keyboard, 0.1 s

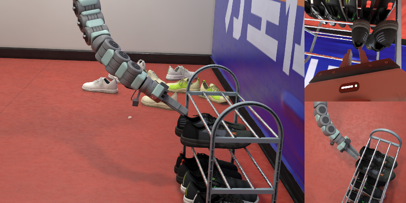R 142 545 1883, 84 54 -8, -14 34 93, 26. Camera 891, 1 26 97, 100 -4 0

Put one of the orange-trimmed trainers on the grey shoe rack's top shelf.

> d11 f7 s2
